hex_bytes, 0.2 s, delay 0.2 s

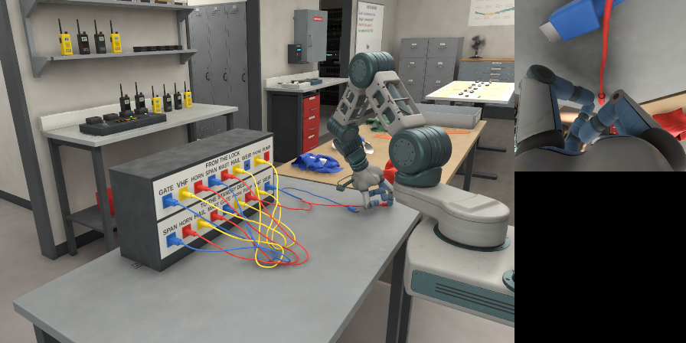R 422 554 1305, 51 86 7, 50 -36 79, 34, tips 0 -25 127, -23 0 98, 0 29 158, -28 0 158. Base. Camera 571, -1 31 95, 100 2 0

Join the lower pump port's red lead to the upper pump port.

8047F7811800800800C90800800800800800800800800800800800800800800800
